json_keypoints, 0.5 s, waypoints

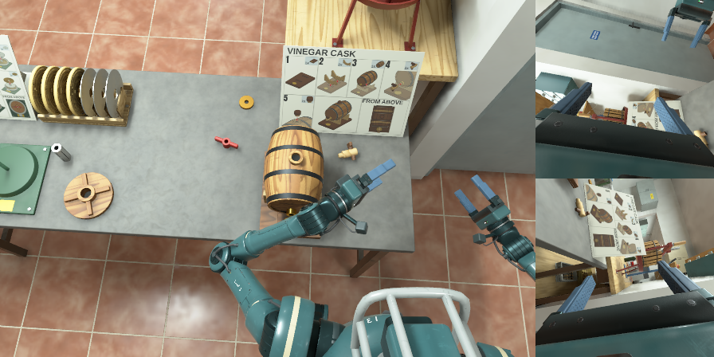R 576 -200 162, 71 71 -1, 0 1 100, 110. L 475 76 349, 73 -68 -1, 1 3 -100, 110. Base. Camera 17 253 1377, 35 9 -93, 24 -97 0
{"right": {"points": [491.4, -285.2, 162.7, 576.0, -201.0, 96.6, 576.0, -199.3, 226.6]}, "left": {"points": [387.4, 157.2, 350.7, 475.9, 77.3, 284.6, 474.9, 74.0, 414.1]}, "base": [0.0, 0.0, 0.000]}

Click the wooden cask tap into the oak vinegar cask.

{"right": {"points": [491.9, -284.8, 162.3, 576.6, -200.6, 96.2, 576.5, -198.9, 226.2]}, "left": {"points": [388.1, 157.4, 350.3, 476.7, 77.5, 284.1, 475.7, 74.2, 413.6]}, "base": [4.8, -65.9, -0.047]}
